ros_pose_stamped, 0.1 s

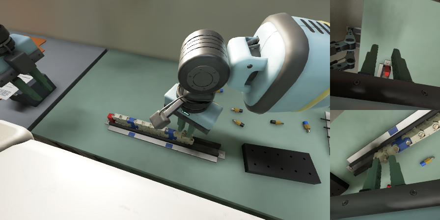R 378 22 92, -1 0 -100, 35 94 0, 16. L 340 409 156, 0 0 -100, 100 -1 0, 26. Base. Head 17 54. Camera 190 22 433, 56 17 -81, 30 -95 0
right_pose: {position: {x: 0.3777, y: 0.0220, z: 0.0924}, orientation: {x: -0.177, y: -0.984, z: 0.000, w: 0.003}}
right_gripper: {position: 0.0161}
left_pose: {position: {x: 0.3403, y: 0.4092, z: 0.1562}, orientation: {x: 0.710, y: 0.704, z: 0.001, w: 0.001}}
left_gripper: {position: 0.0262}
base: {forward: 0.0000, left: 0.0000, turn_left: 0.000}
head: {pan: 0.302, tilt: 0.949}

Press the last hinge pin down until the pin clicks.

right_pose: {position: {x: 0.3773, y: 0.0219, z: 0.0980}, orientation: {x: -0.177, y: -0.984, z: 0.000, w: 0.003}}
right_gripper: {position: 0.0156}
left_pose: {position: {x: 0.3400, y: 0.4095, z: 0.1562}, orientation: {x: 0.710, y: 0.704, z: 0.001, w: 0.001}}
head: {pan: 0.301, tilt: 0.947}
